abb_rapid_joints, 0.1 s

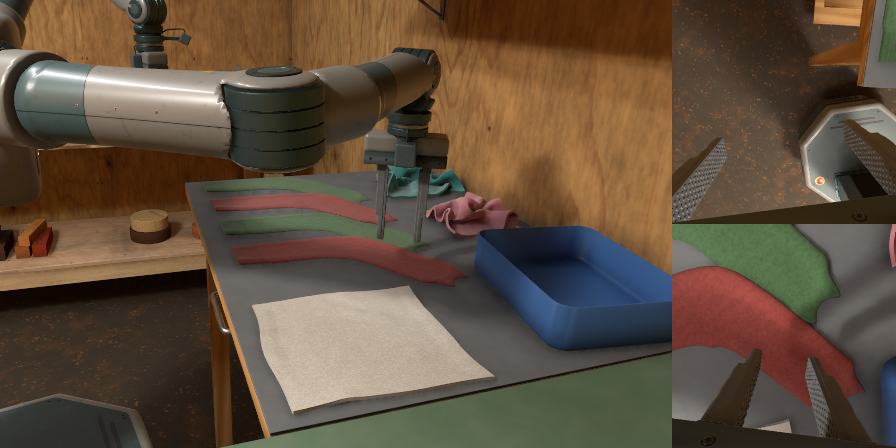R joints 92 57 -88 91 -88 94 -19, 629 -423 855, -1 1 -100, 79 -61 -1, 49. L joints -27 131 28 134 114 -62 58, 420 310 926, 0 0 -100, 0 -100 0, 128. Torso joints 567. Base. Camera 76 -1135 1203, 48 80 -35, 86 -51 3
T_ROB_R: MoveAbsJ [91.9,57.2,-87.6,90.5,-88.5,94.0,-18.7], vmax, fine, tool0;
T_ROB_R: g_MoveTo 49.0;
T_ROB_L: MoveAbsJ [-26.7,131.3,28.1,134.1,114.4,-62.0,57.7], vmax, fine, tool0;
T_ROB_L: g_MoveTo 128.0;
Set_torso [566.7];
Set_base [0.0,0.0,0.0];

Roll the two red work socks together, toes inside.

T_ROB_R: MoveAbsJ [91.2,57.7,-87.7,85.8,-89.6,93.4,-12.5], vmax, fine, tool0;
T_ROB_R: g_MoveTo 45.0;
Set_base [0.0,-0.2,0.0];
